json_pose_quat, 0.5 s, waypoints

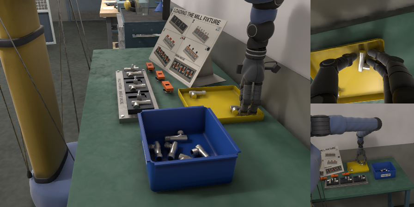R 814 -482 26, 0 1 -100, -12 -99 -1, 27, tips 0 -25 177, 15 24 178, -15 24 178. Base. Camera 485 -1256 456, 2 88 -47, 100 -2 0
{"arm": {"position": [0.814, -0.482, 0.026], "rotation": [0.004, -0.998, 0.058, 0.001], "gripper": 0.027, "thumb": [0.000, -0.025, 0.177], "index": [0.015, 0.024, 0.178], "middle": [-0.015, 0.024, 0.178]}, "base": [0.000, 0.000, 0.000]}

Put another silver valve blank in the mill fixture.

{"arm": {"position": [0.814, -0.481, 0.026], "rotation": [0.004, -0.998, 0.057, 0.001], "gripper": 0.014, "thumb": [0.000, -0.018, 0.177], "index": [0.015, 0.018, 0.178], "middle": [-0.015, 0.018, 0.178]}}
